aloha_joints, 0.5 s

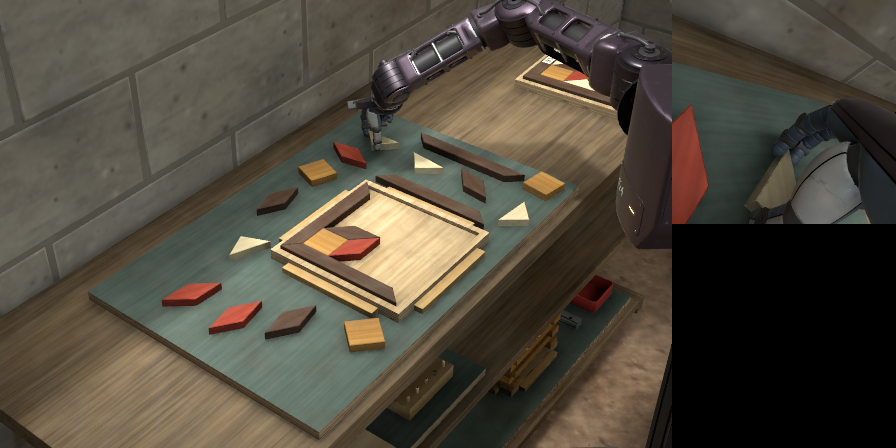R joints 88 69 -120 76 55 -62 105, 460 -548 855, 0 0 -100, 19 -98 0, 44, tips 12 10 105, 20 66 105, 5 68 105, -9 33 55, -18 32 50. Torso joints 672. Base. Camera 565 1183 1924, -1 -80 -60, -100 2 -1
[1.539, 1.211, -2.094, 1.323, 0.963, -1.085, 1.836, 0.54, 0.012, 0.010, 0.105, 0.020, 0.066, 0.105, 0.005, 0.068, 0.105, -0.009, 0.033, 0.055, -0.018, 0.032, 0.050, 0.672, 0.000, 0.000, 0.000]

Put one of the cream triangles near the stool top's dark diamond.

[1.602, 1.250, -2.065, 1.372, 0.965, -1.158, 1.787, 0.33, 0.012, 0.016, 0.104, 0.019, 0.061, 0.104, 0.005, 0.063, 0.104, -0.009, 0.034, 0.051, -0.017, 0.033, 0.046, 0.672, 0.000, 0.000, 0.000]
